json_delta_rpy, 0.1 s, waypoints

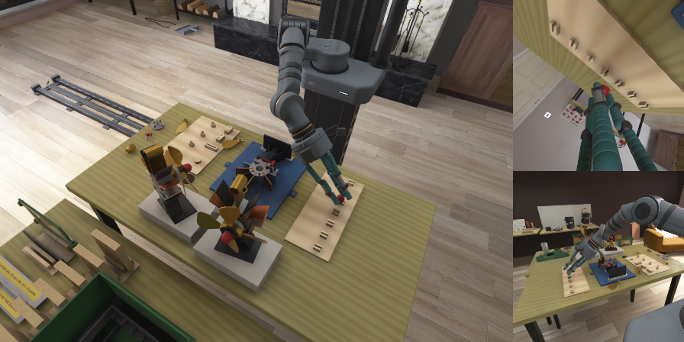R 585 270 72, 14 73 -67, -12 -66 -74, 28. Base. Camera 1177 339 745, -59 -35 -73, -52 85 1

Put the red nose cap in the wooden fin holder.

{"arm": {"position": {"x": -39.6, "y": -32.8, "z": -2.0}, "rotation": {"roll": 1.3, "pitch": 0.4, "yaw": 7.0}, "grip": 0.13}, "base": {"forward": 0.0, "left": 0.2, "turn_left": 0.0}}
